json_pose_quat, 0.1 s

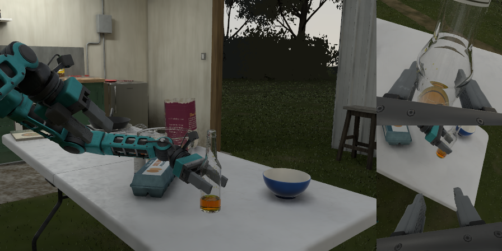R 429 39 280, 50 53 -68, 86 -21 47, 48. L 674 289 84, 79 -51 -34, -55 -84 0, 64. Camera 713 -702 434, -12 98 -18, 99 12 1
{"right": {"position": [0.429, 0.039, 0.280], "rotation": [0.024, -0.670, -0.626, -0.398], "gripper": 0.048}, "left": {"position": [0.674, 0.289, 0.084], "rotation": [0.162, 0.784, -0.234, 0.551], "gripper": 0.064}}

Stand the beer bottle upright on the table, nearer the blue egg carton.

{"left": {"position": [0.674, 0.289, 0.080], "rotation": [0.162, 0.785, -0.234, 0.551], "gripper": 0.054}}
